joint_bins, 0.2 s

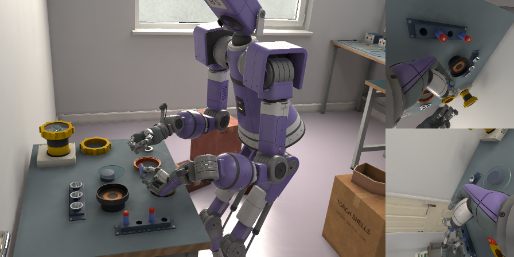R joints 13 2 -24 115 18 -23 96, 469 60 183, 41 89 18, 87 -32 -38, 15, tips 15 25 124, 16 68 125, 6 43 74, -10 40 66. L joints 22 13 14 108 65 -79 115, 488 167 128, 53 -84 11, -15 3 99, 5, tips 15 -32 124, 16 -59 126, 7 -45 63, -10 -43 56. Torso joints 465. Base. Camera 880 1245 794, -42 -82 -40, -90 43 6

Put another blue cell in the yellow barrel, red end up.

128 128 128 128 128 128 128 40 128 128 128 128 128 128 128 128 128 128 128 128 122 126 126 123 148 138 138 0 128 128 128 128 128 128 128 128 128 128 128 128 128 128 128 128
